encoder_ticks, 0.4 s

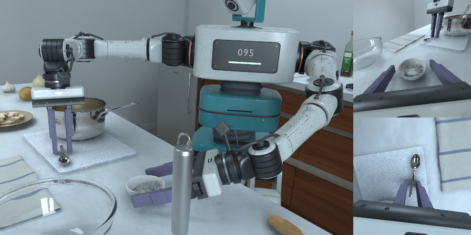R joints 80 83 -75 97 -88 88 -16, 432 -477 922, 12 7 -99, 50 -87 0, 25. L joints 79 -5 -103 32 -8 50 -95, 592 -209 925, 0 -94 -34, -100 0 -1, 112. Torso joints 332. Camera 1238 -60 1294, -94 -13 -30, -15 99 4
2954,2993,1198,3151,1043,3046,1864,25,2946,1990,874,2411,1954,2615,970,112,332

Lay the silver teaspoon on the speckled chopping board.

2962,2990,1206,3149,1045,3062,1866,25,2953,2017,875,2449,1952,2605,973,113,332
